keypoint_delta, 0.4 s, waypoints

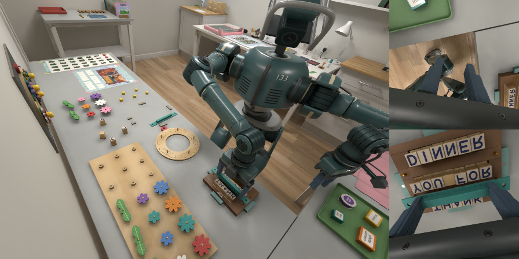R 196 536 342, 0 100 1, 65 0 -76, 99. L 475 470 318, 0 100 -1, -97 0 -26, 34. Base. Camera 598, 9 66 74, 99 -13 0

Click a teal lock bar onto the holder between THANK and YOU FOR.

R502509500503500492492500505
